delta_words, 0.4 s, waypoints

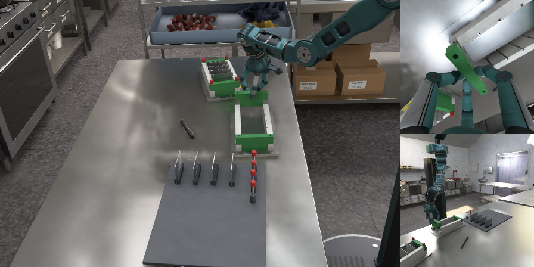R 146 842 1536, -21 97 -8, -88 -22 -43, 16, tips 0 -12 149, 22 12 153, -10 6 149. Base. Camera 953, -4 55 83, 100 6 0

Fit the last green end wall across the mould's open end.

R down 10 tipaway 0 close 14t500507496i475486486m513492492 B500500500
